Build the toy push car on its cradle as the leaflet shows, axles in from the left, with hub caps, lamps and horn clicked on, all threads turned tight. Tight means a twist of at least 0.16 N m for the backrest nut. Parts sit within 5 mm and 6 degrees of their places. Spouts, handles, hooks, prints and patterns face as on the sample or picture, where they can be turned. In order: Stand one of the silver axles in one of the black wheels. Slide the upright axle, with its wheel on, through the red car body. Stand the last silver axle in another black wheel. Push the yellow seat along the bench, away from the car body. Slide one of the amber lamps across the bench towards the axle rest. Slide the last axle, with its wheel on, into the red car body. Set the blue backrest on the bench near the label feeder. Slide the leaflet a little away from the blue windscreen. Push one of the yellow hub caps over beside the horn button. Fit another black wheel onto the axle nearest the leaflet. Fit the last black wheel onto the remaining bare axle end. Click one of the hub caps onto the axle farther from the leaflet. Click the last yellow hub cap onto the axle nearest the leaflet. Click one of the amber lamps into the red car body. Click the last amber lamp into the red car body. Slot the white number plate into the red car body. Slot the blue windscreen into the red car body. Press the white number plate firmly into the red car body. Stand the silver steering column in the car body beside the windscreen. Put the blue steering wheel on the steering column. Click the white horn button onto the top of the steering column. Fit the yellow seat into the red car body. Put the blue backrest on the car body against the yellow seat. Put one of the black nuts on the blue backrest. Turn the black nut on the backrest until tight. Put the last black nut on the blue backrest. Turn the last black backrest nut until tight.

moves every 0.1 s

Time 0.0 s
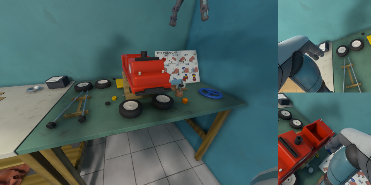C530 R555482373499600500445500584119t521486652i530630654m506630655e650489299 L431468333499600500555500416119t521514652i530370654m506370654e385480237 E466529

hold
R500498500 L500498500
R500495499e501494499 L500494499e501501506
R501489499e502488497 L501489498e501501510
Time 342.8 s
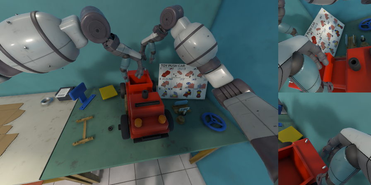C542 R518562405499600499436500577043t521526654i534590655m509590655e609574328 L497567356500600500421500438047t521476653i534409654m509408654e373542297 E491541

R492506508498498502500
R485514519495495505500
R478524529491492507500
R472528536490490509500
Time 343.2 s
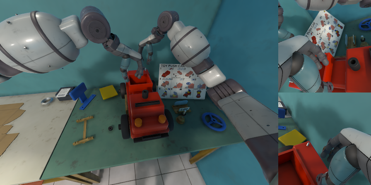C542 R512567411493599492431501572044t521526654i534590655m509590655e602576331 L497567356500600500421500438047t521476653i534409654m509408654e373542298 E491541

R468530538489490510500
R468529538490490510500
R471527535491490509500
R473525533491491508500
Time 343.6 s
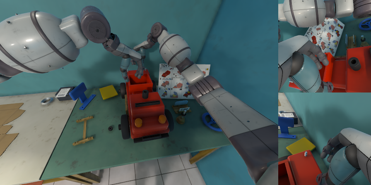C542 R499579426482595474420502560044t521526654i534590655m509590655e581574337 L497567356500600500421500438047t521476653i534409654m509408654e374542298 E491541

R477526527493493507500
R483530519496495505500
R491530511498498503500
R497523505
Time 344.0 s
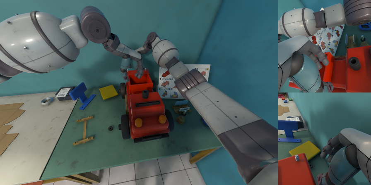C542 R492590434477590464415500553044t521526654i534590655m509590655e565569340 L497567356500600500421500438047t521476653i534409654m509408654e374542297 E491541

R501515501
R502507500
hold
hold
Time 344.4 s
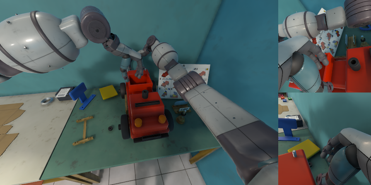C542 R491594435477591465416499554044t521526654i534590655m509590655e564571340 L497567356500600500421500438047t521476653i534409654m509408654e373542298 E491541

hold
R500500498
R500500496500499500500
R501500495
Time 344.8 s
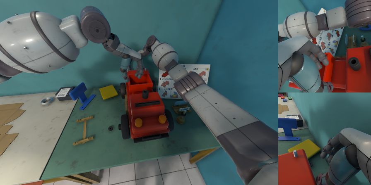C542 R491594434477591465415499553044t521526654i534590655m509590655e565572340 L497567356500600500421500438047t521476653i534409654m509408654e374542298 E491541

R501500495
R501500496
R500500496499500500500
R500500495t502498500
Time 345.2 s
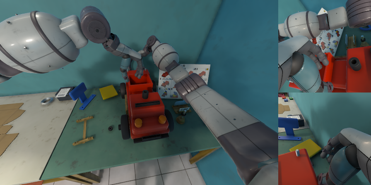C542 R492594433478591464415500553042t520528653i534590655m509590655e567574339 L497567356500600500421500438047t521476653i534409654m509408654e374542297 E491541

R500500495
Rt503497500
R499500498500500500500t503497500
Rt503497500
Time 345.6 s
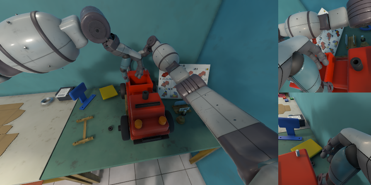C542 R492594432478591464415500553042t520527653i534590655m509590655e567575339 L497567356500600500421500438047t521476653i534409654m509408654e373542298 E491541

Rt503497500
hold
R500498500t503498501
R500489504
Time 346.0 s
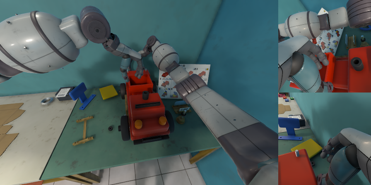C542 R492594431478590464415500552043t521526653i534590655m509590655e567574339 L497567356500600500421500438047t521476653i534409654m509408654e374542297 E491541

R501478507501501500500
R509469501502501500500t501500500
R521468491t499501500e526496499
R533469482501500500500t498502500
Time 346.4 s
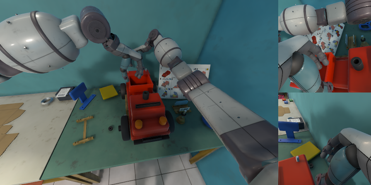C542 R496583431478591466415499553045t523525654i534590655m509590655e572570340 L497567356500600500421500438047t521476653i534409654m509408654e374542298 E491541

R539472476
R537477472498500501500
R532482471
R522488476
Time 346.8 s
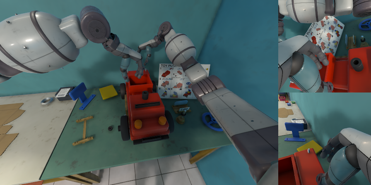C542 R511573420477591466416499554043t522526654i534590655m509590655e588575336 L497567356500600500421500438047t521476653i534409654m509408654e373542298 E491541

R514493483
R506497491
hold
hold
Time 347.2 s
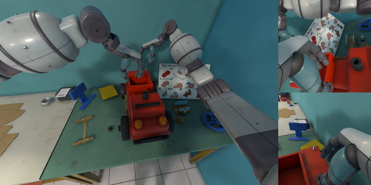C542 R515571416477591465416499554043t522526654i534590655m509590655e592577334 L497567356500600500421500438047t521476653i534409654m509408654e373542298 E491541

hold
B499500500
B490501500
B475502500
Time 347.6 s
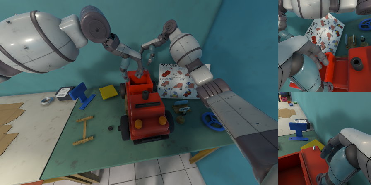C542 R514572415477591464415499553043t522526654i534590655m509590655e592577333 L497567355500600500421500438047t521476653i534409654m509408654e374542296 E491541

B462503499
B458504499
B464503500
B479502500
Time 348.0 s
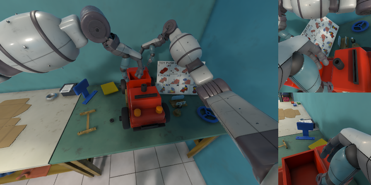C541 R514570416477591465415499553043t522527654i534590655m509590655e592577336 L497566356500600501421500438047t521476653i534409654m509408654e373542300 E491541

hold
hold
hold
hold
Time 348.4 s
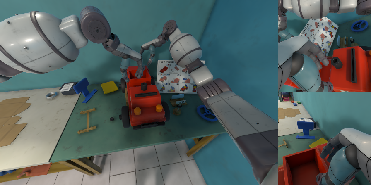C542 R514572415477591464415500553043t522527654i534590655m509590655e592577332 L497568355500600499422500438047t521476653i534409654m508408654e374542296 E491541

hold
hold
hold
hold
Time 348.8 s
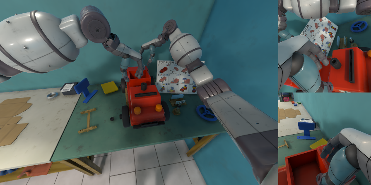C541 R514571416477591465415499553043t522527654i534590655m509590655e592577334 L497567356500600500421500438047t521476653i534409654m509408654e373542298 E491541

hold
hold
hold
Rt500494501i499508502m500493496
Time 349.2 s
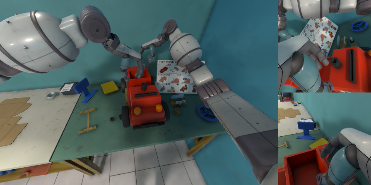C542 R514571416477591465415499553043t522527654i534590655m509590655e592577334 L497567356500600500421500438047t521476653i534409654m509408654e374542298 E491541

R500501500t499481502i495522503m499474479
Rt500471500i494532500m499468460
Rt500469498i493529497m499475451
Rt501476496i493519495m501489461
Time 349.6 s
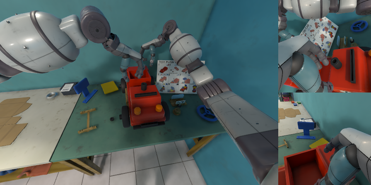C542 R514571416477591465415499553069t521500655i528621656m507558616e592577333 L497567356500600500421500438047t521476653i534409654m509408654e374542297 E491541

Ri494509497m501497482
Rm501498492
Ri498503499m500499495
Rm500500496
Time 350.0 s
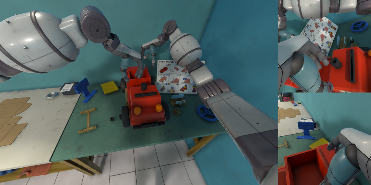C542 R514571416477591465415499553085t522487652i522629653m508554595e592577334 L497567356500600500421500438047t521476653i534409654m509408654e374542298 E491541

hold
hold
hold
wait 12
R511503497501498499500t500509502i500498501
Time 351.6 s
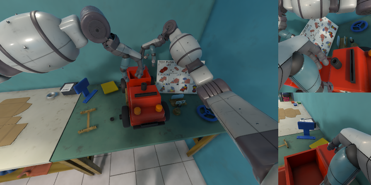C542 R514571416477591465415499553085t522487652i522630653m508554593e592577334 L497567356500600500421500438047t521476653i534409654m509408654e374542298 E491541

R524506493503495497500t500511502i500495502
R537510489505493496500i500491502
R545513486506491495500t500506500i500490501
R549517484506490495500t500504500i500496501
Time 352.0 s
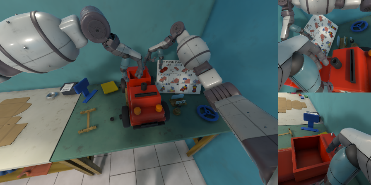C542 R531576411487595470410501544068t522498653i522619655m508554593e601579330 L497567356500600500421500438047t521476653i534409654m509408654e373542298 E491541

R549519485506489496500t500516501i500488503m500500497
R547523485505489496500t499501500i499499500m501500500
R546526486505489497500t500505500i500496500m500500499
R544530486506489498500t500511500i500490500m500500498
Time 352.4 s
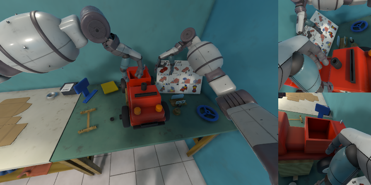C542 R551587405495597478404502529059t522505654i521615656m509554592e615584322 L497567356500600500421500438047t521476653i534409654m509408654e374542298 E491541

R544533486506488498500t500495499i500505498m500500501
R541534485506488498500i500504498e528510477
R539536485506488498500t500489499i500507498e528510475
R536538484506488498500
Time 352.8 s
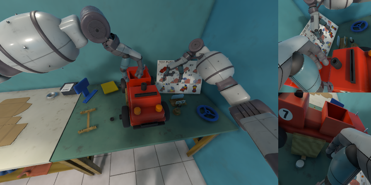C542 R568602399501599487401502512064t521500653i521616654m509554593e627589311 L497567356500600500421500438047t521476653i534409654m509408654e373542298 E491541

R535540483506488499500
R535540483506489500500
R536540483505489501500
R534538484504489501500
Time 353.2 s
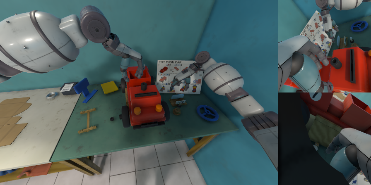C542 R583619392502600496400501496065t522500653i522616654m509554593e637595299 L497567356500600500421500438047t521476653i534409654m509408654e373542298 E491541

R531534486504490502500
R523526489503493501500
R515518493502496501500
R507508497
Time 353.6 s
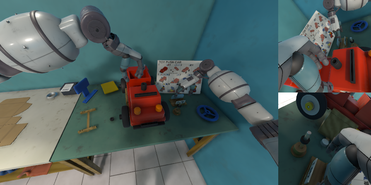C542 R592629388500600501401500487065t522500653i522616654m509554593e642597291 L497567356500600500421500438047t521476653i534409654m509408654e373542298 E491541

hold
R500500500
R500500500
R500502499
R499510497
